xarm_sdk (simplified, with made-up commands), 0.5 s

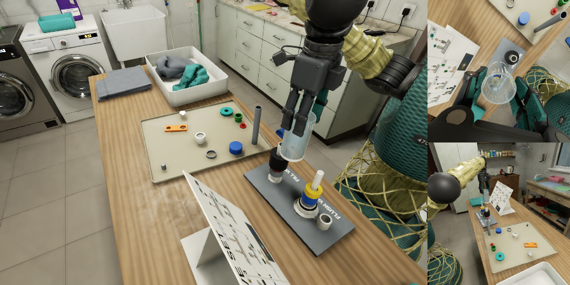R 703 -177 300, 0 -1 -100, -99 -11 0, 56. Camera 1102 39 612, -43 -60 -67, -79 61 -3
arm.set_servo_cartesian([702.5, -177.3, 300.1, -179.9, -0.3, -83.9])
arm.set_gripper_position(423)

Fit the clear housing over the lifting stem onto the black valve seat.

arm.set_servo_cartesian([683.6, -104.3, 301.4, -180.2, 0.0, -70.5])
arm.set_gripper_position(350)
